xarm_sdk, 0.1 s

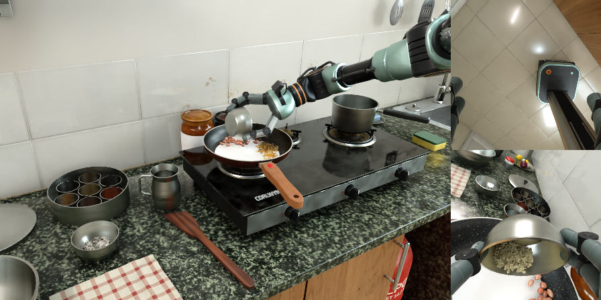R 459 -636 216, 81 43 -40, 58 -64 50, 75, tips 0 -48 145, 12 43 147, -12 45 146. L 411 361 409, 0 0 -100, 0 -100 0, 126, tips 0 75 145, 12 -74 147, -12 -74 147. Camera 263 260 599, 23 -86 -45, -97 -26 1
right.set_servo_cartesian([459.3, -635.6, 216.2, 128.5, -50.4, 86.4])
right.set_gripper_position(506)
right.move_thumb(0.0, -48.5, 145.4)
right.move_index(11.5, 42.8, 146.8)
right.move_middle(-11.5, 44.6, 146.5)
left.set_servo_cartesian([410.9, 360.5, 408.8, -179.9, 0.1, 0.0])
left.set_gripper_position(850)
left.move_thumb(0.0, 75.2, 145.4)
left.move_index(11.5, -74.1, 146.5)
left.move_middle(-11.5, -74.1, 146.5)

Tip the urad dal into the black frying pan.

right.set_servo_cartesian([454.7, -640.1, 219.1, 118.5, -56.2, 90.0])
right.set_gripper_position(406)
right.move_thumb(0.0, -34.9, 144.7)
right.move_index(11.5, 32.0, 145.9)
right.move_middle(-11.5, 33.9, 145.7)
left.set_servo_cartesian([410.9, 360.6, 408.7, -180.0, 0.1, 0.0])
